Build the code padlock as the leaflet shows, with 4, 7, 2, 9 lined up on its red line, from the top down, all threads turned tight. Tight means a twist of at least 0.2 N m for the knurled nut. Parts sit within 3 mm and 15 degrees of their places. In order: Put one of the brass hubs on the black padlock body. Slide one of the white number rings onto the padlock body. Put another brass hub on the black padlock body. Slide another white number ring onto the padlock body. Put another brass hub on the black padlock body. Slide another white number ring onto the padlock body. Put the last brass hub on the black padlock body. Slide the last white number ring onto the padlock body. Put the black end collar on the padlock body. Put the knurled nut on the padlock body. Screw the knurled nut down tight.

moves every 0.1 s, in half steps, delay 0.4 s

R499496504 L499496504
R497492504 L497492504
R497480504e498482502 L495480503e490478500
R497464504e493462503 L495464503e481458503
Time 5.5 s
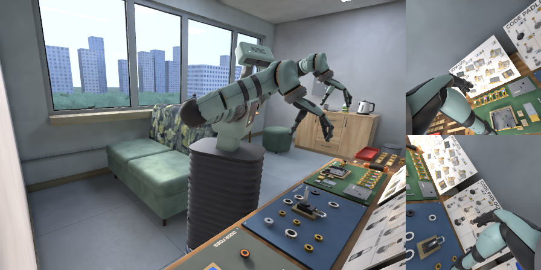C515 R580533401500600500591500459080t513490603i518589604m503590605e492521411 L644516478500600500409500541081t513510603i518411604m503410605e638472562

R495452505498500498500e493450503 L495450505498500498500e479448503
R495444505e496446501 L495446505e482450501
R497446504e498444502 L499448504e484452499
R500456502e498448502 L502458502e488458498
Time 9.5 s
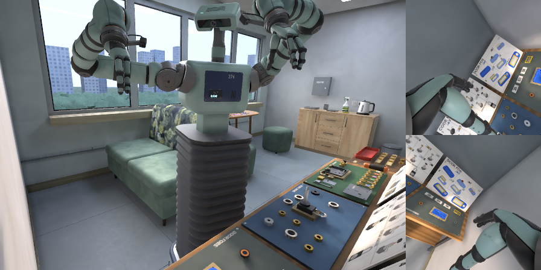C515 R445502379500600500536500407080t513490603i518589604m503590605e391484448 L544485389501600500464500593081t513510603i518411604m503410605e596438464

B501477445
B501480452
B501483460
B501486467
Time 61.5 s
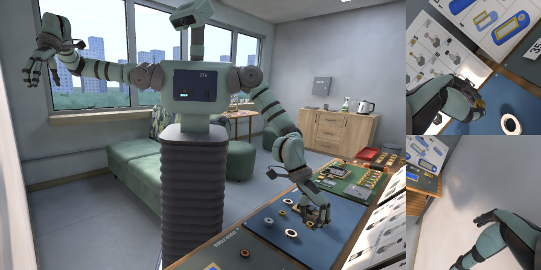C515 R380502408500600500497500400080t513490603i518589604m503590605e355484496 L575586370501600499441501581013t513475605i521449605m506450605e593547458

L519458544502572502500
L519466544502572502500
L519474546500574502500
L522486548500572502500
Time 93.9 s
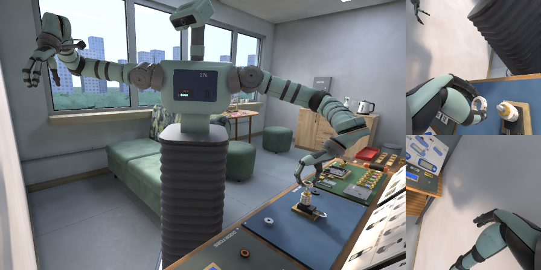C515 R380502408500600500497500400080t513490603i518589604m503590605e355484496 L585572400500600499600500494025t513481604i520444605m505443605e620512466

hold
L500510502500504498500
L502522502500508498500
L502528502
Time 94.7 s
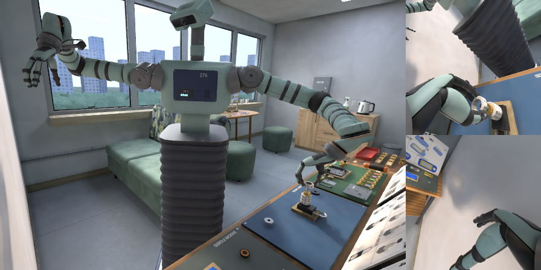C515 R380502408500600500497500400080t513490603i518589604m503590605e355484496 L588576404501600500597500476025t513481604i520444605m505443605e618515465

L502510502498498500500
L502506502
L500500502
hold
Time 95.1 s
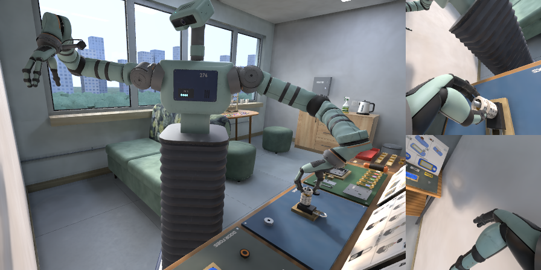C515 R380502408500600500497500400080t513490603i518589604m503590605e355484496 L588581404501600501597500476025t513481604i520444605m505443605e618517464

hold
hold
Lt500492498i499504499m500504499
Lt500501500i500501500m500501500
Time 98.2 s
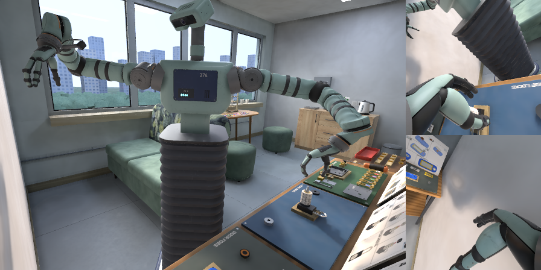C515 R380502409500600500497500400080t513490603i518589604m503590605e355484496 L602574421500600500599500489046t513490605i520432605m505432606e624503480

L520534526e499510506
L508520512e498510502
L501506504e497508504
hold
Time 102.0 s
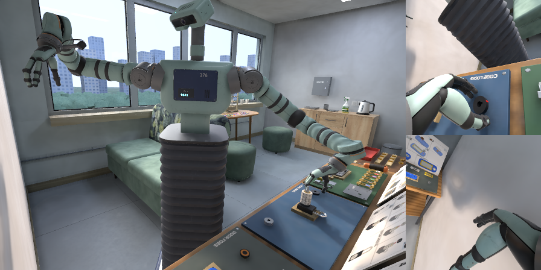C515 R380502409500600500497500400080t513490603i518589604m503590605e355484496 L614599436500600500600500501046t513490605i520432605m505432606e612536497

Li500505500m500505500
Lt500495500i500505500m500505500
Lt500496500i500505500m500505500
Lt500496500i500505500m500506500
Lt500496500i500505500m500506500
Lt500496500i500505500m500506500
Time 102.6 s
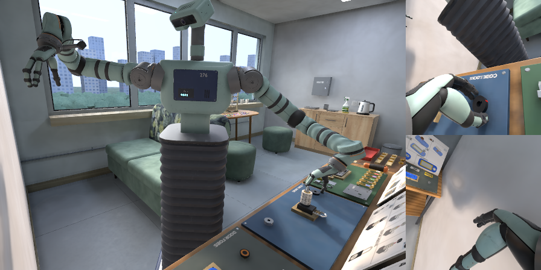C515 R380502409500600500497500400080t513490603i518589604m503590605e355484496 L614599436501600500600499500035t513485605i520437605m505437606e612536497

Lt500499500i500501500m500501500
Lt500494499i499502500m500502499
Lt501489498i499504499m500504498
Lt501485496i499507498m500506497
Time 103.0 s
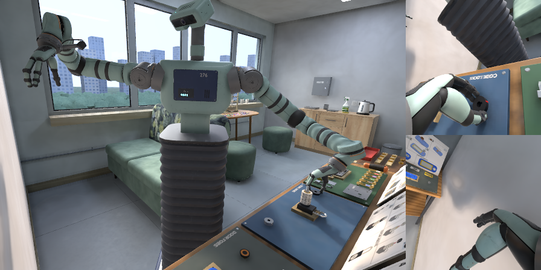C515 R380502409500600500497500400080t513490603i518589604m503590605e355484496 L614599436501600500600499500028t513482605i520441605m505442606e612536497

L500496500
L500486500t501485497i499508498m500508498
L498472500500496502500t501486497
L491462492500488502500
L483456481500480500500
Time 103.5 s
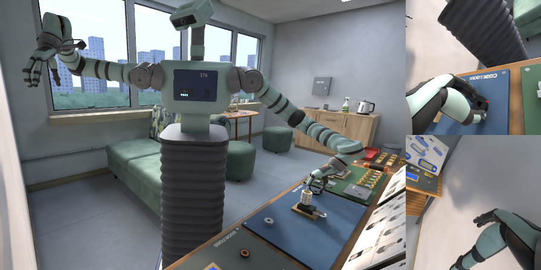C515 R380502409500600500497500400080t513490603i518589604m503590605e355484496 L615599436501600500600499500025t513480604i520442605m505443605e612536497

L471446465500464500500e504494515
L459436453500450500500
L454430448500444502500
L451428443498440502500
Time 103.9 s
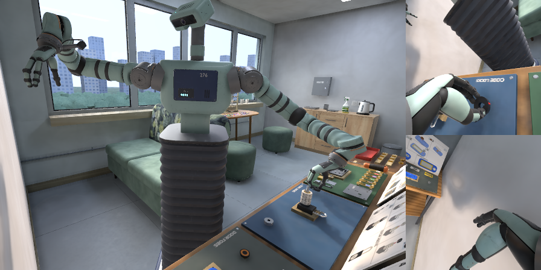C515 R380502409500600500497500400080t513490603i518589604m503590605e355484496 L613592434500600500600500507018t513477604i520445605m506447605e613534498

L448438436498438502500
L444452434498436502500e496508485
L446478434500442502500e490520476
L451498441498452500500e487526469
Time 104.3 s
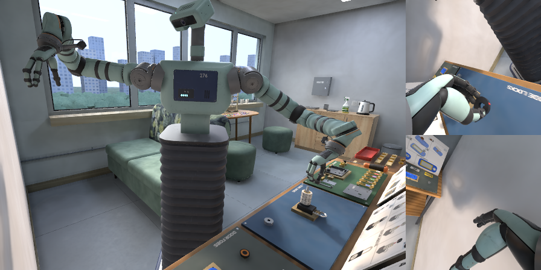C515 R380502409500600500497500400080t513490603i518589604m503590605e355484496 L604579424501600501590499543018t513477604i520445605m506447605e614532501

L463504455498466500500
L475504469498478502500
L488500486498488502500
L496498497498496500500
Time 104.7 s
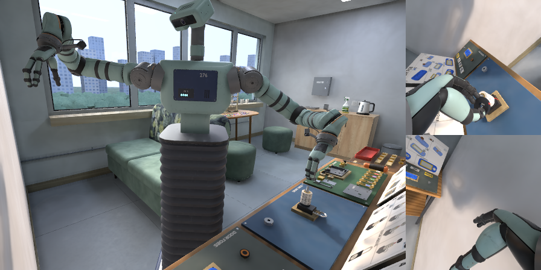C515 R380502409500600500497500400080t513490603i518589604m503590605e355484496 L593571410500600501563499578018t512477604i520445605m506447605e614532499

hold
hold
hold
hold
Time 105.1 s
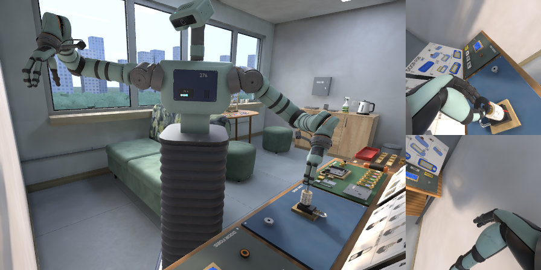C515 R380502408500600500497500400080t513490603i518589604m503590605e355484496 L588572404500600500550500586018t512477604i520445605m506447605e612536494

hold
L502500502
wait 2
L500496500
hold
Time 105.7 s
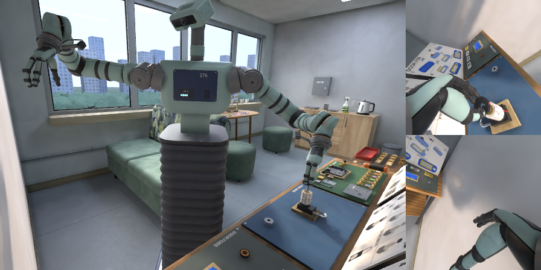C515 R380502409500600500497500400080t513490603i518589604m503590605e355484496 L588572404500600500551500586018t512477604i520445605m506447605e612536494

L500498500504496499500
L500498498511490496500
L501498496515486492500
L501496494518484491500
L501498494517486493500
L501498496513488494500
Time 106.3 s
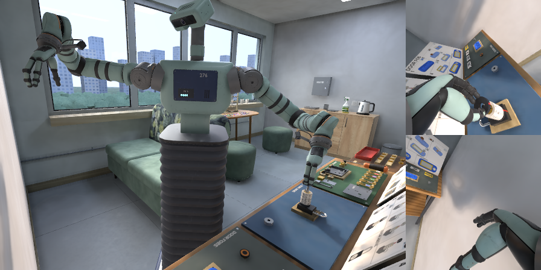C515 R380502409500600500497500400080t513490603i518589604m503590605e355484496 L588573404500600501549499587018t512477604i520445605m506447605e612536494

L500500498509492497500
L500504502
L500504502500500500500
L500506502
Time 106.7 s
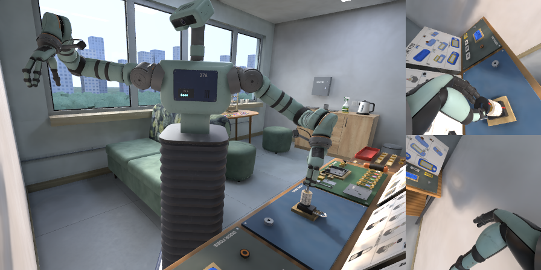C515 R380502409500600500497500400080t513490603i518589604m503590605e355484496 L588573403505599514539485591018t512477604i520445605m506447605e615532488

L500506502
L500506500
L500504500
hold
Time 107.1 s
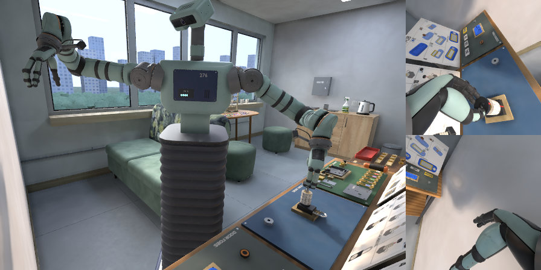C515 R380502408500600500497500400080t513490603i518589604m503590605e355484496 L588574403506598518536481591018t512477604i520445605m506447605e615531486

L502498502
hold
L500498502
hold
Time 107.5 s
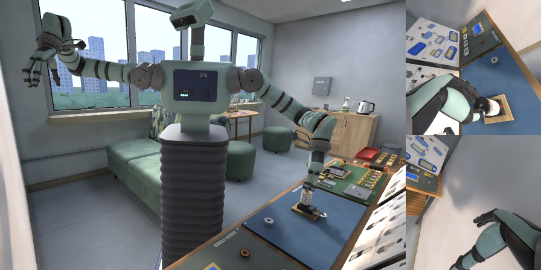C515 R380502409500600500497500400080t513490603i518589604m503590605e355484496 L588576403506598518536481591018t512477604i520445605m506447605e615532486

L500500502
L500504502
L500506502
L500506502
L500506502
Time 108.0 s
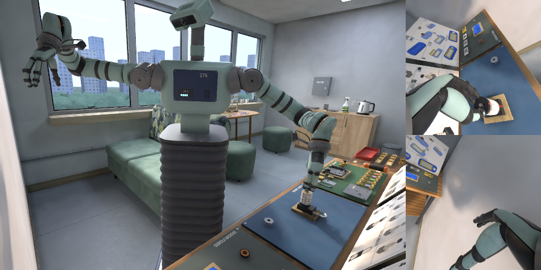C515 R380502409500600500497500400080t513490603i518589604m503590605e355484496 L588576403506598518536481591018t512477604i520445605m506447605e615532486

L500506502
L500506502
hold
L502500502
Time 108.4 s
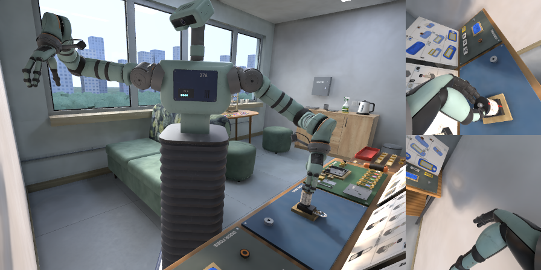C515 R380502408500600500497500400080t513490603i518589604m503590605e355484496 L588578403506598518536481591018t512477604i520445605m506447605e614533486

hold
L500498502
hold
Lt502491497i500503499m500503498
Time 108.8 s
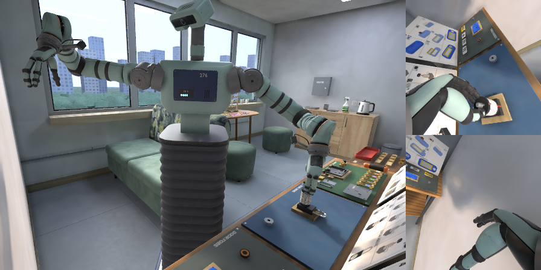C515 R380502408500600500497500400080t513490603i518589604m503590605e355484496 L588579403506598518536481591018t512477604i520445605m506447605e614534486

Lt501500499i500497500m500496499
Lt501509500i500489500m500488500
L500496502t501513501i500488501m500486501
Lt500514501i500489501
Lt500508500i500495500
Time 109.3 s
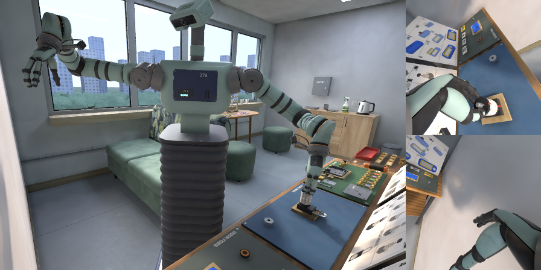C515 R380502408500600500497500400080t513490603i518589604m503590605e355484496 L588579403506598518536481591018t512477604i520445605m506446605e614534486

Lt500503500
hold
hold
hold
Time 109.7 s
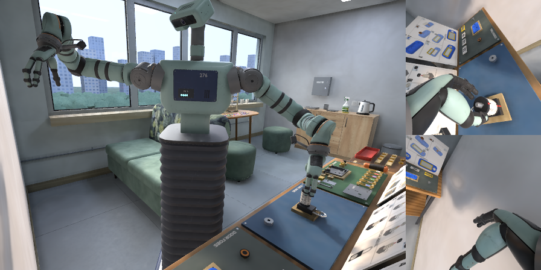C515 R380502409500600500497500400080t513490603i518589604m503590605e355484496 L588579403506598518536481591041t513487605i520433606m506434605e614534486

L502496500
L502494500
L500486502496498501500
L499474504489496502500e499504518
L497460504485486504500e498504524
L492446499485466504500e501500520
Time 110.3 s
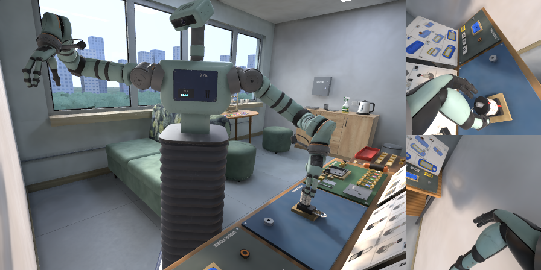C515 R380502409500600500497500400080t513490603i518589604m503590605e355484496 L588579403506598518536481591045t513490605i520432605m506432605e614534486

L471458489485448504500e488516502
L440486474484436501500e462552473
L419514462488430500500e432582446
L416534459494428499500e406592431
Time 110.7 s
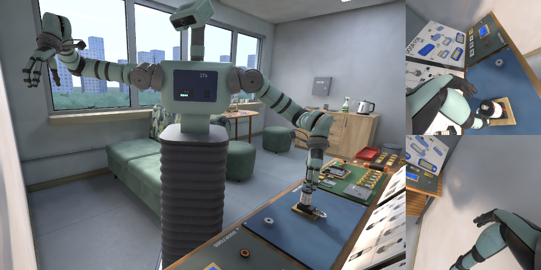C515 R380502409500600500497500400080t513490603i518589604m503590605e355484496 L587571403502600509523491597045t513490605i520432605m506432605e614534490

L420548460496428497500e384588430
L423560463498430498500
L428560468500434500500
L436554473500442498500
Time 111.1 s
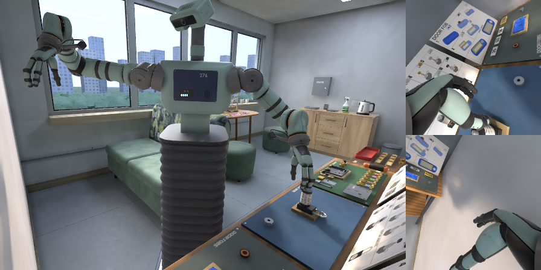C515 R380502409500600500497500400080t513490603i518589604m503590605e355484496 L574572397499600501479499598045t513490605i520432605m506432605e606544484

L452546482500456498500
L471536491500474498500
L489522496500488500500
L498508500
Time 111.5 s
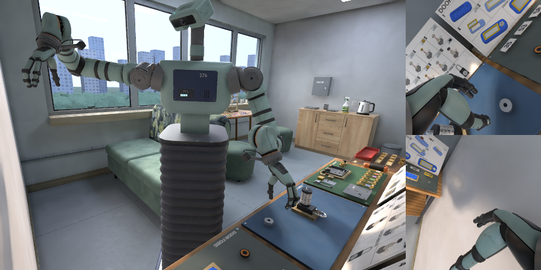C515 R380502408500600500497500400080t513490603i518589604m503590605e355484496 L558584388499600500433499574045t513490605i520432605m506432605e579561471

hold
hold
L502498502
hold
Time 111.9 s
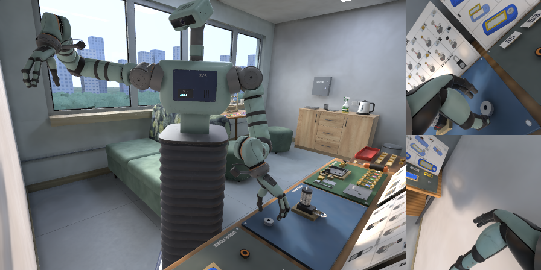C515 R380502408500600500497500400080t513490603i518589604m503590605e355484496 L552591386500600500421500561045t513490605i520432605m506432605e565564467

hold
L504498503
hold
hold
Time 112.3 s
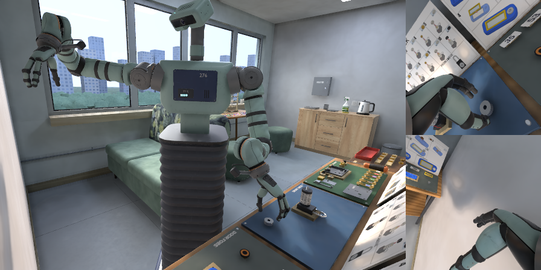C515 R380502408500600500497500400080t513490603i518589604m503590605e355484496 L552591386500600500421500561045t513490605i520432605m506432605e565564467

hold
L502506502
L502516502e514496500
L502520502
L504520501
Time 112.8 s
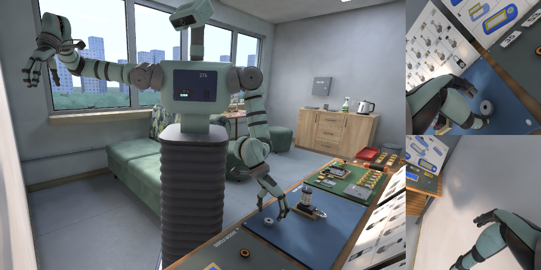C515 R380502408500600500497500400080t513490603i518589604m503590605e355484496 L552591386500600500421500562045t513490605i520432605m506432605e565564467

L504520501
L502516502
L502508502
hold
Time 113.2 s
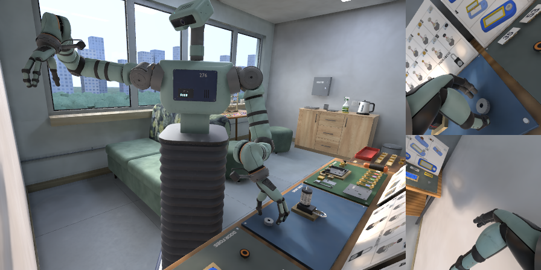C515 R380502408500600500497500400080t513490603i518589604m503590605e355484496 L553596386500600500421500562045t513490605i520432605m506432605e567563467

hold
Lt500496500i500503500m500503500
Lt500494500i500505500m500505500
Li500505500m500505500
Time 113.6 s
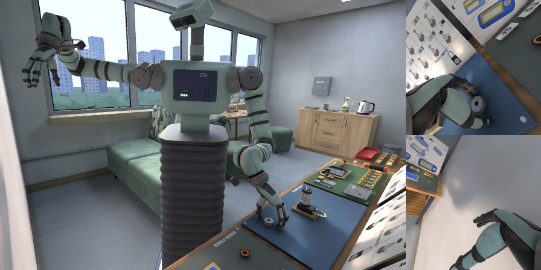C515 R380502408500600500497500400080t513490603i518589604m503590605e355484496 L552599386500600500421500562045t513490605i520432605m506432605e568563468

Lt500495500i500505500m500505500
Lt500496500i500504500m500505500
Lt500496500i500504500m500505500
Lt500496500i500504500m500505500
Lt500496500i500504500m500505500
Lt500496500i500504500m500505500
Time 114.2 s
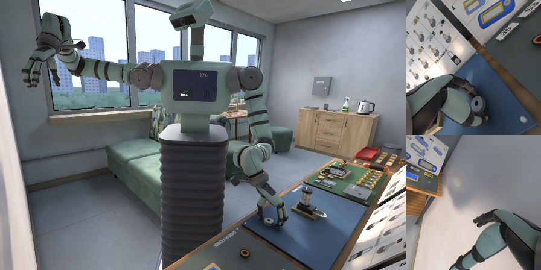C515 R380502408500600500497500400080t513490603i518589604m503590605e355484496 L552599386500600500421500562035t513485605i520437605m506437605e568563468

Lt500495500i500504500m500505500
Lt499500500i500504500m500500499
Lt500497499i500501500m500502499
Lt500491498i500502499m500504498
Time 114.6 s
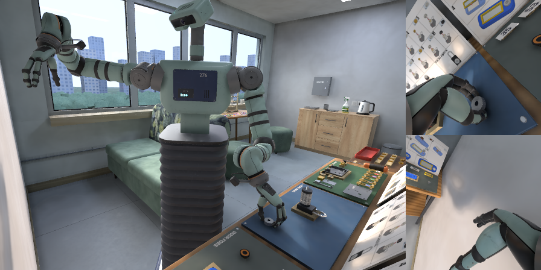C515 R380502408500600500497500400080t513490603i518589604m503590605e355484496 L552599386500600500421500562024t513480605i520442605m506444605e568563468

Lt501486496i499504499m499507498
L502494502t501485496i499505499m499507498
L502484502i499506498m499508497
L504472503498498500500i499507498
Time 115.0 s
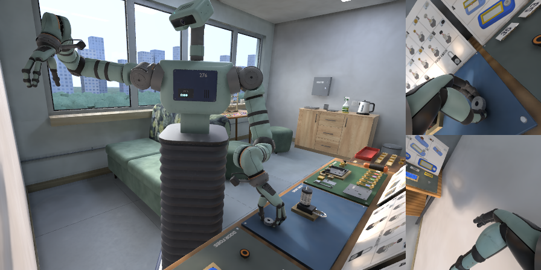C515 R380502408500600500497500400080t513490603i518589604m503590605e355484496 L552598386500600500421500562023t513480605i520444605m506444605e568563468

L513462506498492500500
L526456515500486500500t500489497i499506498m500506498
L541446521500476500500t500490498i499505499
L554436527500468498500t500489497e467508505
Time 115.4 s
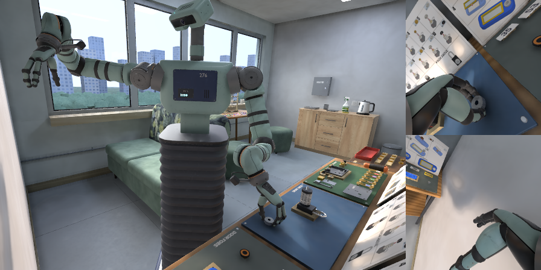C515 R380502408500600500497500400080t513490603i518589604m503590605e355484496 L553596386500600500421500561020t513477604i520444605m505445605e567564468

L561428533500464498500t501487497i499506499m500507498e458506497
L565428535500462500500e451504490
L571440538502458500500e456500486
L577456539502458498500i499507498
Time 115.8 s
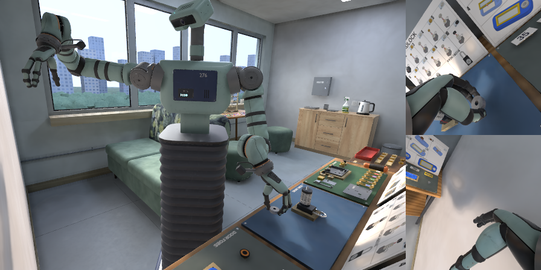C515 R380502408500600500497500400080t513490603i518589604m503590605e355484496 L558588389500600499415500552020t513478604i520444605m505445605e563565469

L575480539501464496500
L569500536500470498500
L554504527500478498500
L535502518500484498500
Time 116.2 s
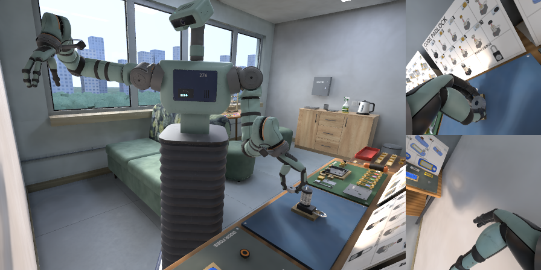C515 R380502408500600500497500400080t513490603i518589604m503590605e355484496 L572574396499600499403499526020t513478604i520444605m505445606e554566468

L517502509
L506500503
hold
L502496502
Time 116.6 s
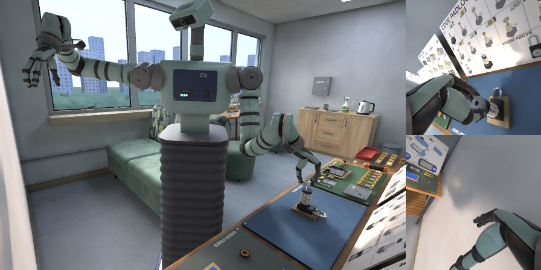C515 R380502408500600500497500400080t513490603i518589604m503590605e355484496 L587572403500600500400500502020t513478605i520444605m505446605e553566468

L502498502
L502504502
L501510504t500486496
L501512504
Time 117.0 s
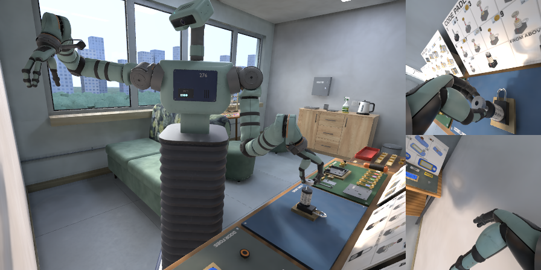C515 R380502408500600500497500400080t513490603i518589604m503590605e355484496 L588572404500600500400500500020t513478605i520444605m505446605e554566468

L504510503
L504510501
L502508502
L502504502
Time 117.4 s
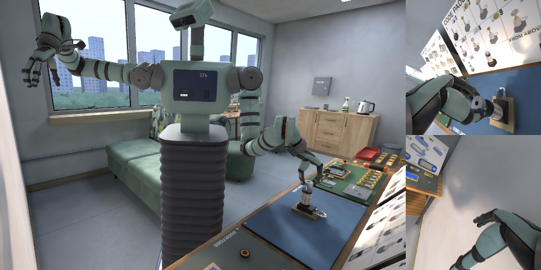C515 R380502408500600500497500400080t513490603i518589604m503590605e355484496 L588574404500600500400500500020t513478604i520444605m505446605e554566469

hold
hold
L502500500500528500500e542502525
L502500500500558500500
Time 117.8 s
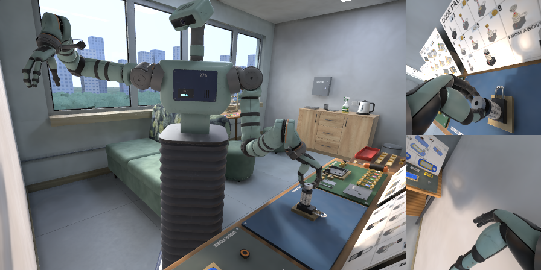C515 R380502408500600500497500400080t513490603i518589604m503590605e355484496 L588576404501600500400501500020t513478604i519445605m505446605e555566471

L504500501500582502500e626482572
L504500503502602502500
L501500504502610502500
L502500502500612502500
L500500502499612504500
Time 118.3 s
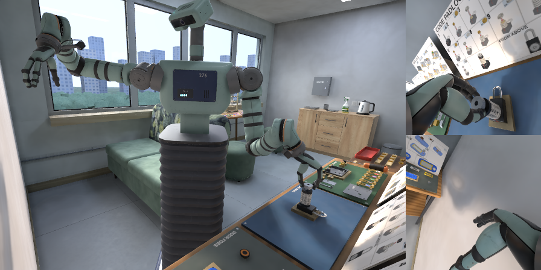C515 R380502408500600500497500400080t513490603i518589604m503590605e355484496 L588576404501600500402501521020t513478604i519444605m505446605e564566476

L500500502501612504500
L500500502502610502500t499487497
L500500502499610504500e560416496
L502500502499610504500
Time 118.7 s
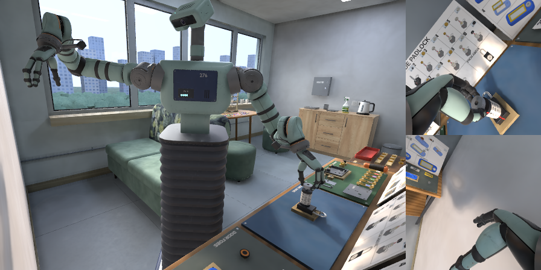C515 R380502409500600500497500400080t513490603i518589604m503590605e355484496 L588577404502600500456500590020t513477604i519444605m505446605e603547495

L504500501500608502500e525460458
L504500501500608502500
L502500500500610502500e500496425
L502500500502612502500
